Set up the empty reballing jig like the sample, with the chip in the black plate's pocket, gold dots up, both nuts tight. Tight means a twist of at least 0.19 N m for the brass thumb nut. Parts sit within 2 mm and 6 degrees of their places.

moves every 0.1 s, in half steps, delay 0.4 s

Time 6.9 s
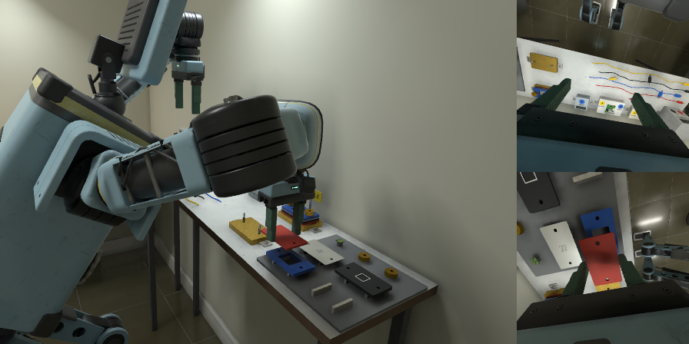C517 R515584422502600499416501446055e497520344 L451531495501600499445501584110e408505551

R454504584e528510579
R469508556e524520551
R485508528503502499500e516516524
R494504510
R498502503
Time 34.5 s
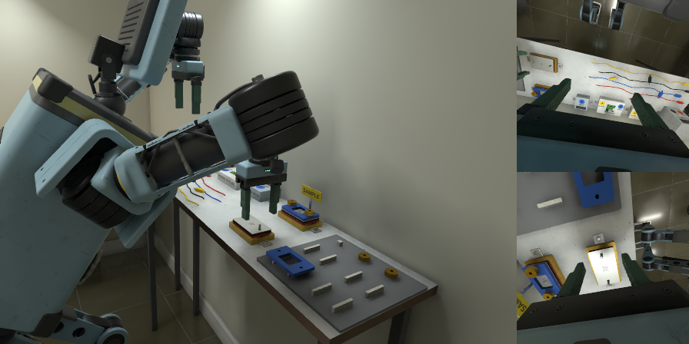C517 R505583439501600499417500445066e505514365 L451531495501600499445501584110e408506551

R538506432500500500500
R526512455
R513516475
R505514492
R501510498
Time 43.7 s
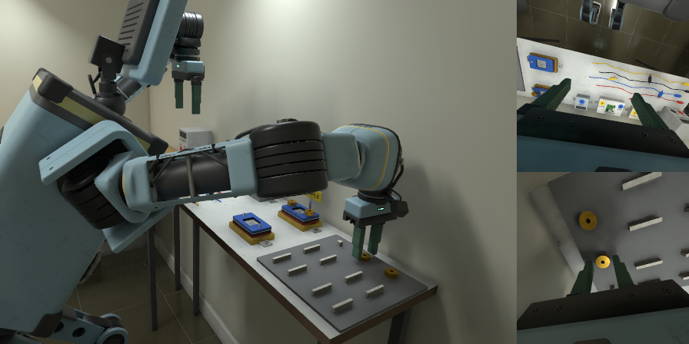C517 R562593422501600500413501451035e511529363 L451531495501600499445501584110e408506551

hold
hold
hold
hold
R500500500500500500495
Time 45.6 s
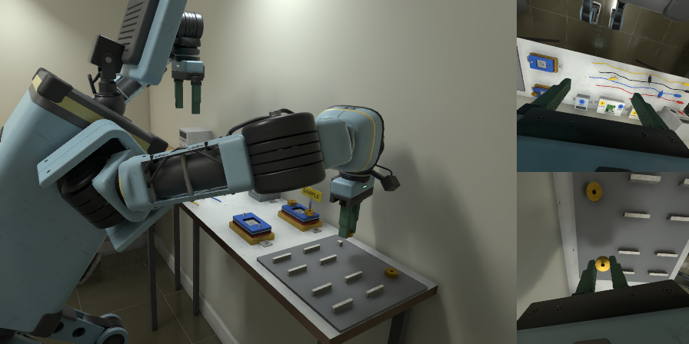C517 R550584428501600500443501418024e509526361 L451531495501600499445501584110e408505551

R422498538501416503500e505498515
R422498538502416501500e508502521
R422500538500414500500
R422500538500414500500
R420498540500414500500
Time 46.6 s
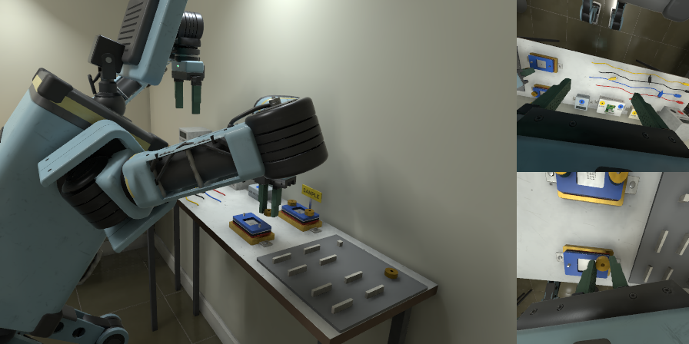C517 R507584448501600500585499447024e510522371 L451531495501600499445501584110e408506551

R493506503
hold
hold
hold
R502500504498496499500
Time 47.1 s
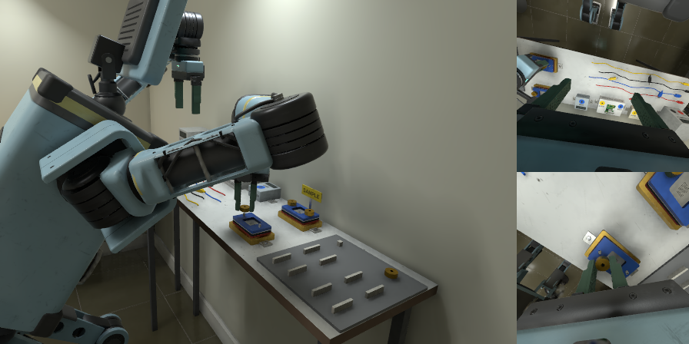C517 R494585455500600500600500493024e512521379 L451531495501600499445501584110e408505551

R501502510498492499500
R500504514500488500500
R500506514500488500500
R501506510500492500500
R500506504
R500508500
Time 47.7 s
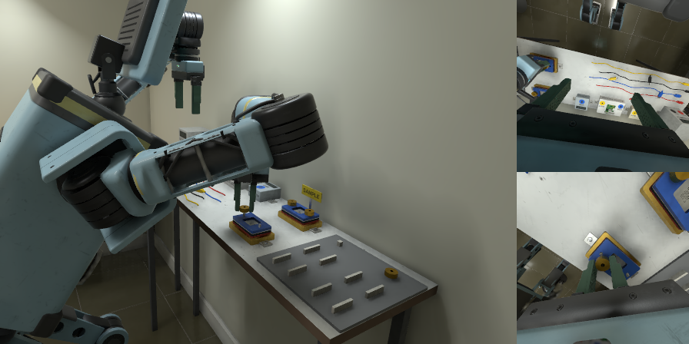C517 R494586456500600499600500497024e512521381 L451531495501600499445501584110e408505551

R500510500500508500500
R500506500500548500500
R500502500501592498500
R500500500500612500500e492482502
R500500500500616500500
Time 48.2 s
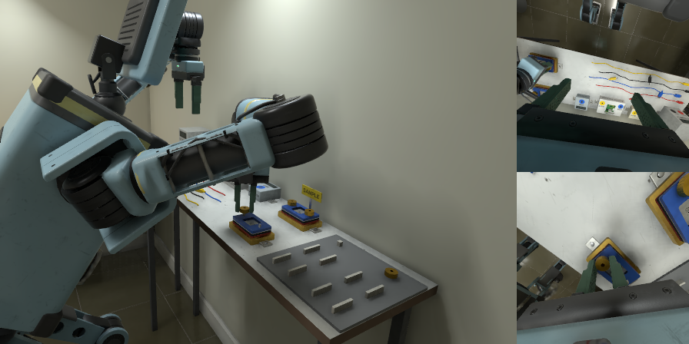C517 R494588458500600500600500503024e513522383 L451531495501600499445501584110e408505551

R500500500500616500500
R499500502500616500500
R497500501500616500500
R497500501500616500500e489478507
R497500501499616502500
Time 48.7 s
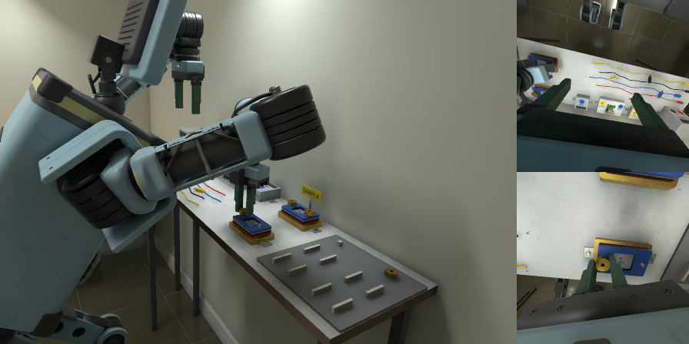C517 R494589458500600500573500431024e511518383 L451531495501600499445501584110e408505551

R497500501499618502500
R496500502499618502500
R496500502500616500500e489482507
R497500501500616500500e496496502
R500500500500618500500e500502500
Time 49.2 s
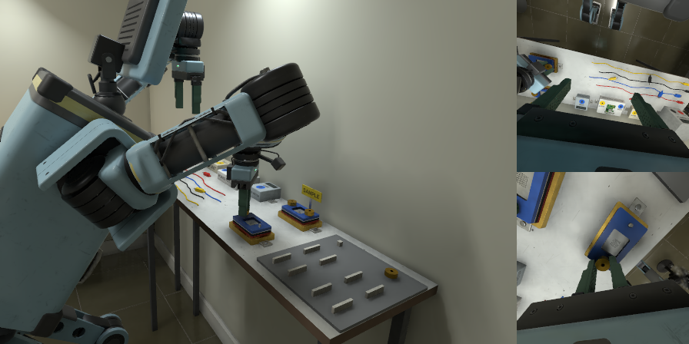C517 R494589458501600500473500404024e507511385 L452531495501600499445501584110e408505551

R498500499499618502500e502502501
R498500499499616502500e503502499
R497500498500616500500e503502499
R497500498500618500500e501502498
R496500500501618503500e500502500
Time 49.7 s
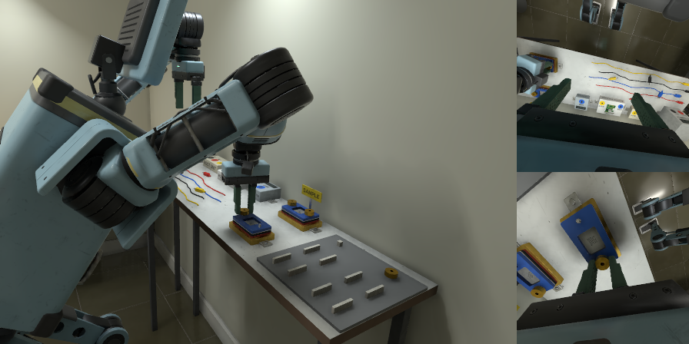C517 R494589458501600500402501480023e505507386 L452531495500600499445501584110e408506551

R496500500501616503500e500502500
R496500500501616503500e502502497
R494500501501618503500e503502499
R494500501502618501500e502502501
R494500501502616501500e500502500
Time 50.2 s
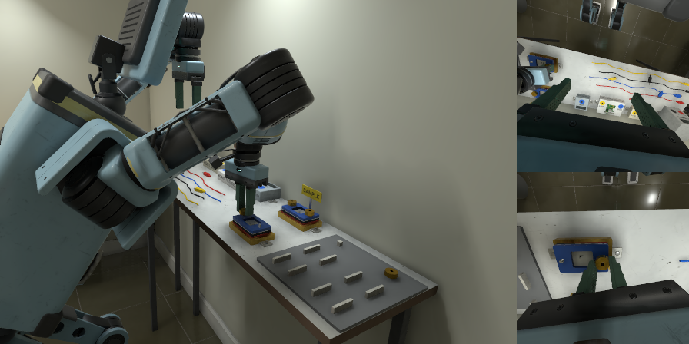C517 R495589458502600500437501578022e505507386 L452531495500600499445501584110e408506551

R493500503502616501500e500502500
R493500503502608501500e501502498
R495500504502568501500
hold
R497500505502504501500
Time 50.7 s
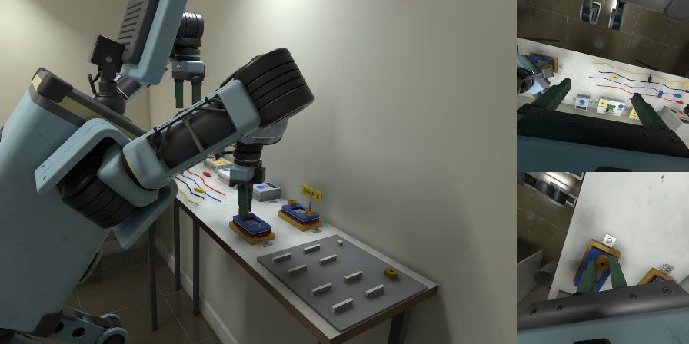C517 R495589457501600499540500592022e505507386 L452531495500600499445501584110e408505551

hold
R497500505502500501510
R496500507502500501508
R497500505
hold
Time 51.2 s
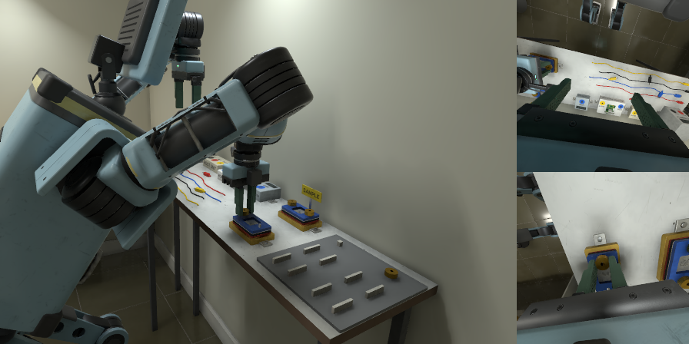C517 R495589457501600499580500559022e505507386 L452531495501600499445501584110e408505551

R501500498502490501500e509514494
R501500498500452500500e525540487
R501500498500412500500
R503500499500392500500e519534488
R503498499500386500503
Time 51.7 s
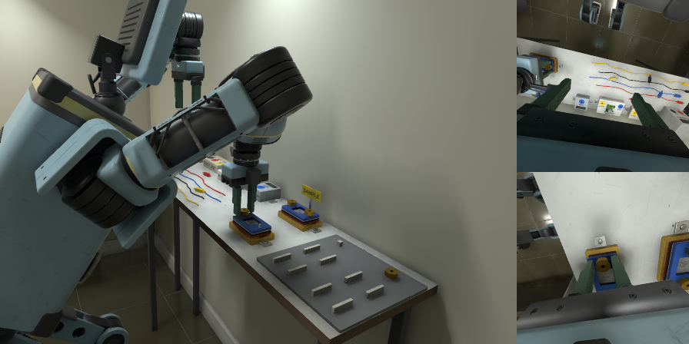C517 R494589458501600499581500559030e505507387 L451531495501600499445501584110e408505552

R501500498500386500500
R500500500500388500500e512526496
R500500500500388500500
R500500500500388500500
R500500500500386500500e510522499
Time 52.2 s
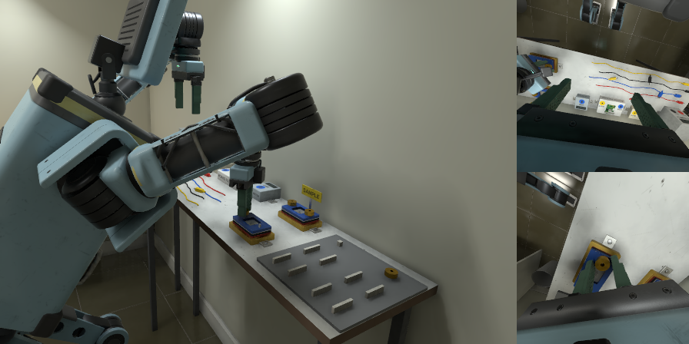C517 R494589458501600500517500599031e510516384 L451531495501600499445501584110e408506551

R500500500498386499500
R501502498498388499500e509522501
R500502500500388500503
R500500500500386500500e507522500
R500500500500386500500
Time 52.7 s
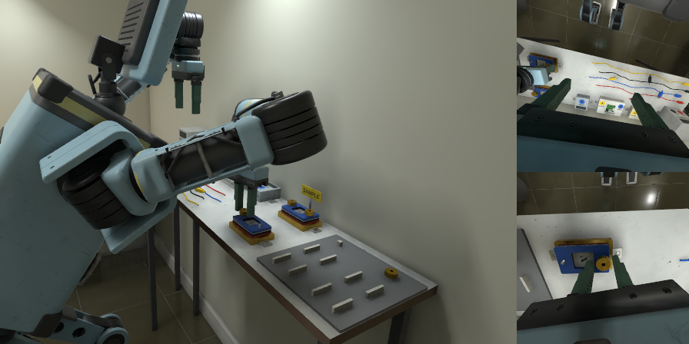C517 R494588458500600500422500563033e512522383 L451530495501600499445501584110e408505551

R501500498500388500500
R502500501500388500500e507518497
R500500500500386500500
R500500500498386499500e506518502
R500500500500388500500
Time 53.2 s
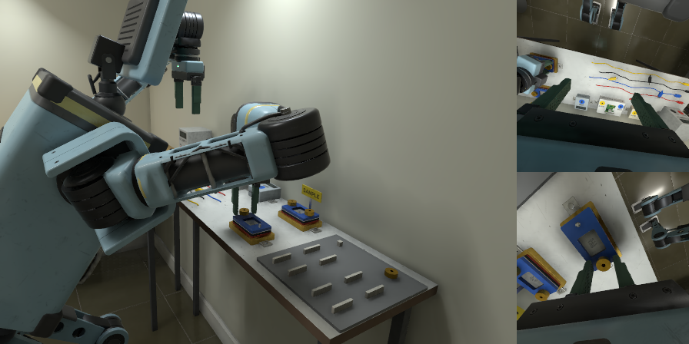C517 R494589458501600500407501463036e514527383 L451531495501600499445501584110e408506551

R500500500500388500503e504518500
R500500500500386500500
R500500500500386500500e503514502
R500500500500386500500
R500502500500386500500e504518500
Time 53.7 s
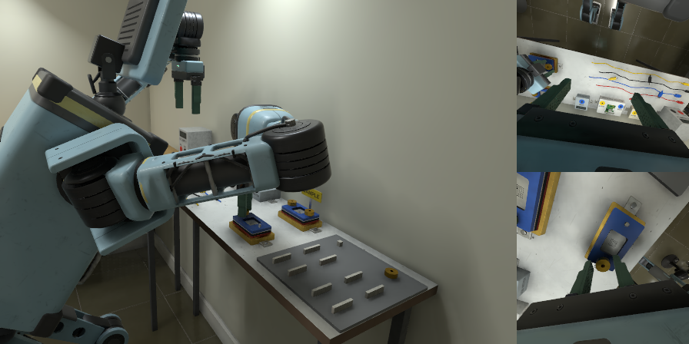C517 R494589458501600500486500401036e516531383 L451531495501600499445501584110e408505551

R500500500500388500500
R501500498500396500480e502516504
R500500500500434500500
R500500500500476500500
hold
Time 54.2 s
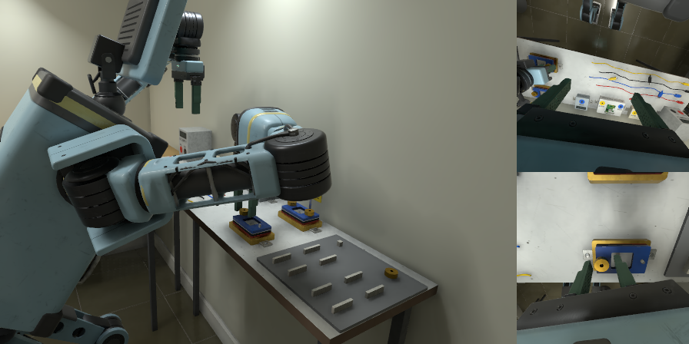C517 R494589458500600500580500439039e517535383 L451531495501600499445501584110e408505551

hold
hold
R506500499498548499500
R506500499498594499500e498490499
R506500499499614497500
R506500499499616497500e497484498
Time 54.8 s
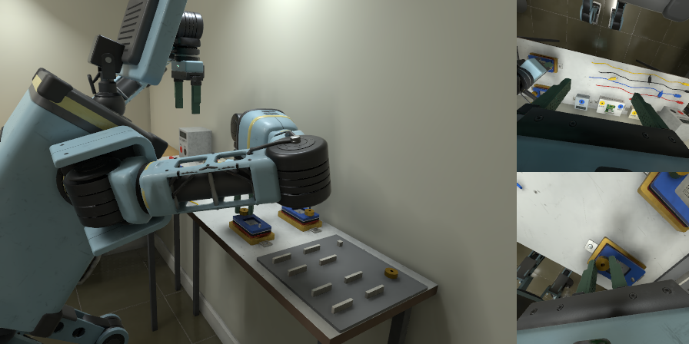C517 R494589458500600500599500486023e517537383 L451531495501600499445501584110e408505551

R506500499499616497500
R506500499499616497500e497484498
R506500499498616499500
R506500499498618499500e496486502
R506500499499618497500
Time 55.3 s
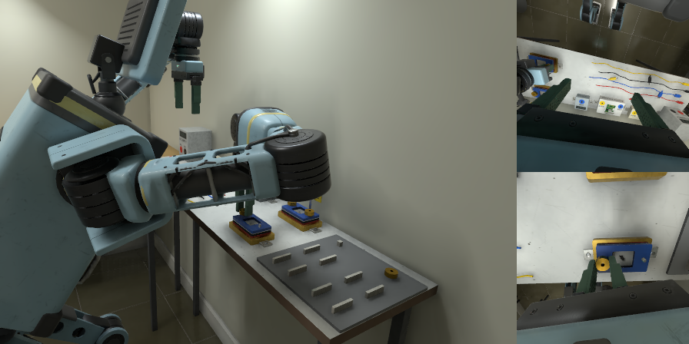C517 R494589458500600500563500422023e517535383 L451531495501600499445501584110e408505551

R506500499499616497500
R504500498498616499500e496484500
R504500498500616500500
R504500498500616500500
R504500498498616499500e493482503
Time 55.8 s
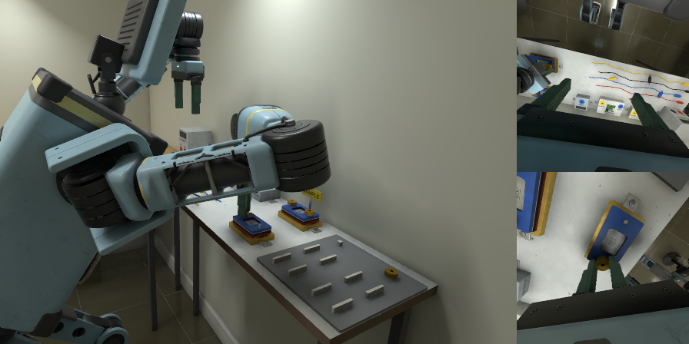C517 R494589458500600500463500407023e516531383 L451531495501600499445501584110e408505551

R504500498498618499500
R504500498498616499500e493480500
R503500499498616499500
R503500499500616500500e493482500
R501500498500616500500
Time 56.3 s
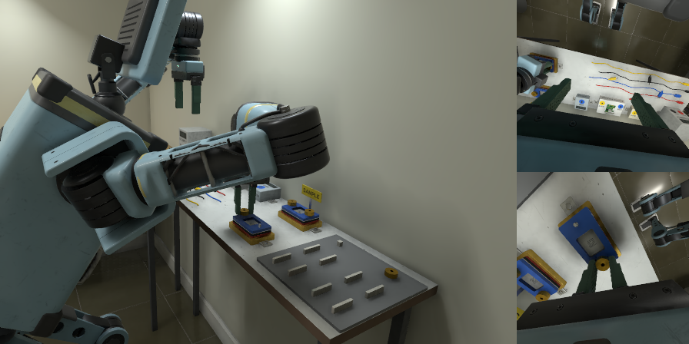C517 R494589458500600500401500486023e514526383 L451531495501600499445501584110e408505551

R501500498500616500500e492482502
R501500498498616499500
R501500498498616499500
R500500500500614500500e489476502
R500500500500614500500
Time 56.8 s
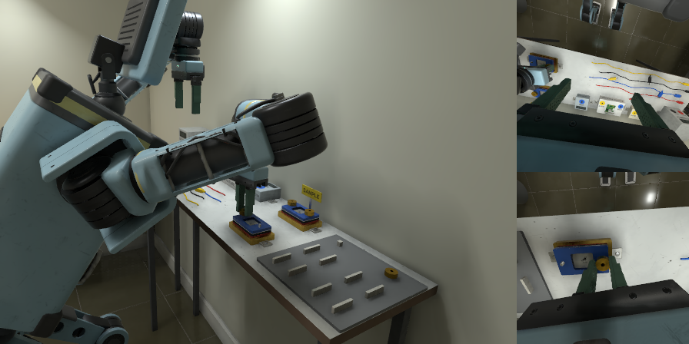C517 R494589458500600500440500580023e512521383 L451531495501600499445501584110e408506551

R500500500500614500500
R500500500500606500500e488478504
R500500500500566500500
R500500500500524500500
hold
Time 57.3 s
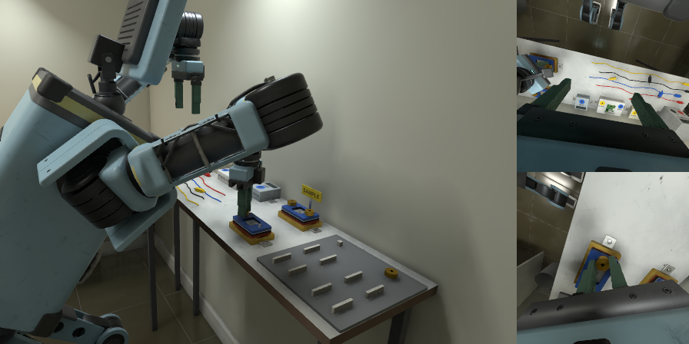C517 R494589458500600500541500591022e509514384 L451531495501600499445501584110e408505551

hold
R500500500500500500510
R500500500500500500508
hold
hold
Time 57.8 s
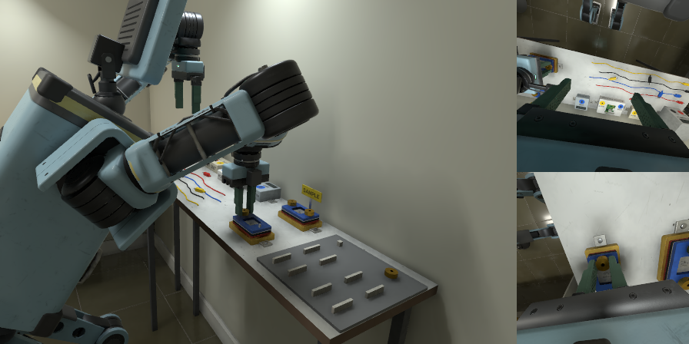C517 R494589458500600500580500560022e507511385 L451531495501600499445501584110e408505552

R500500500500492500500
R500500500500452500500
R500500500500410500500e512524496
R502500501500390500500
R503500499500386500503
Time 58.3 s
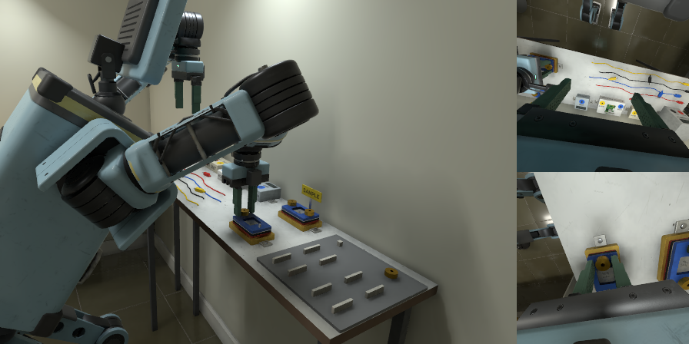C517 R494589458500600500580500560030e507511385 L451531495501600499445501584110e408505552

R500500500500386500500e513526499
R500502500500384500500
R501502498500384500500e511526498
R500500500500386500500
R500500500500386500500e510524499
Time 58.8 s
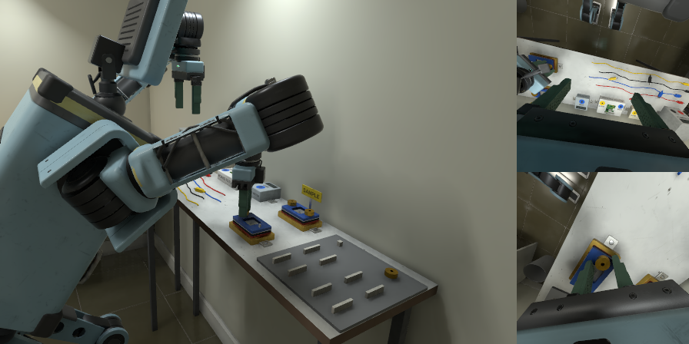C517 R494589458500600500506500600033e510516384 L451531495501600499445501584110e408506551

R500500500500386500503
R501500498500386500500
R500500500500386500500e507520500
R500500500500386500500
R502500501500384500500e507520500
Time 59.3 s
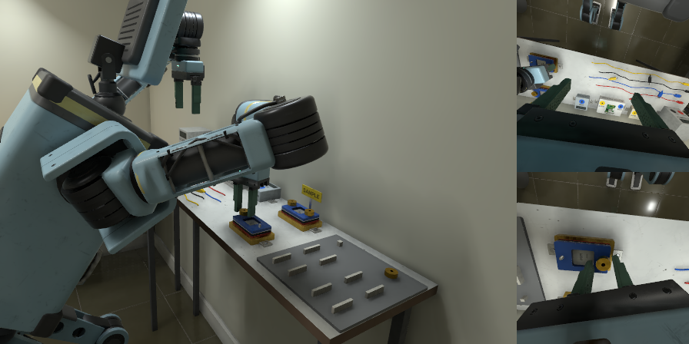C517 R494589458500600500415500552033e513522383 L451531495501600499445501584110e408505551

R500500500500384500500
R500500500500386500500e506520502
R501500498501386498500
R500500500500386500503e504516500
R500500500500386500500
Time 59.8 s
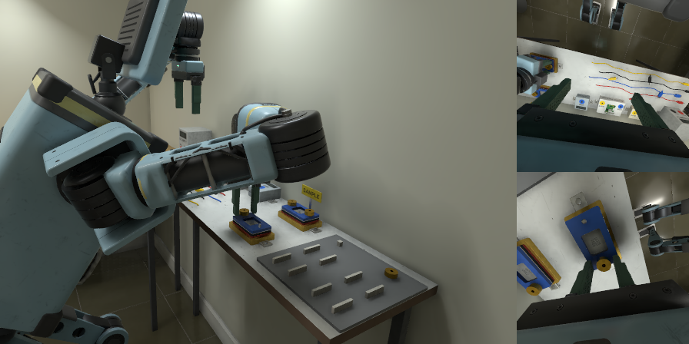C517 R494589458500600500413500450036e515527383 L451531495501600499445501584110e408505551

R500500500500386500500e504516500
R500500500500386500500
R500502500500392500480e504516500
R500500500500432500500
R500500500500476500500
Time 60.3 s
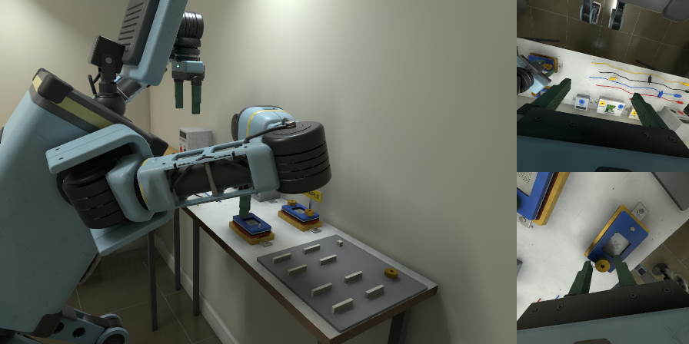C517 R494589458500600500502500400039e516532383 L451531495501600499445501584110e408506551

hold
R502500497500508500500
R502500497500548500500
R502500497498592499500e498492499
R502500497498614499500
